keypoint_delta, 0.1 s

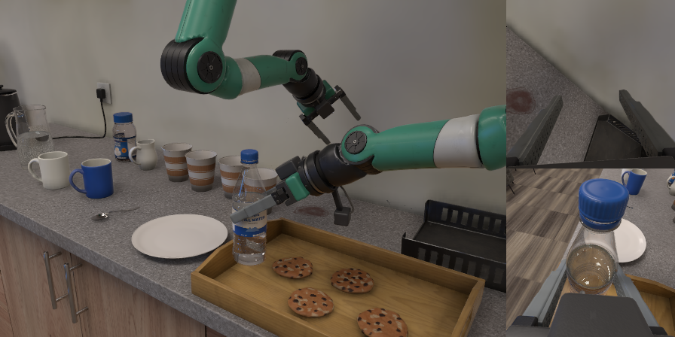R -9 315 707, -73 56 38, 45 -1 89, 58. L 211 238 1019, 57 64 51, 75 -66 -2, 80. Base. Camera 472, 0 32 95, 100 0 0

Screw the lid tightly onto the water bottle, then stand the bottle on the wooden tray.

R500531496501499502496501495 L500500500 B500500500
